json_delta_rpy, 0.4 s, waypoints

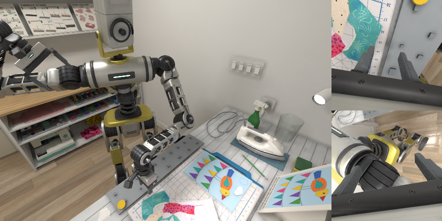R 127 -241 1264, -8 55 -83, 48 -71 -51, 110. L 412 16 823, -1 0 -100, -89 -46 1, 50. Base. Camera 832 -7 1489, -81 24 -54, 29 96 -2

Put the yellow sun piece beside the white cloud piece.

{"right": {"position": {"x": 0.0, "y": -0.4, "z": 0.0}, "rotation": {"roll": 0.1, "pitch": 0.0, "yaw": 0.0}}, "left": {"position": {"x": 17.2, "y": -109.3, "z": -10.2}, "rotation": {"roll": -0.1, "pitch": -0.3, "yaw": -2.6}}}
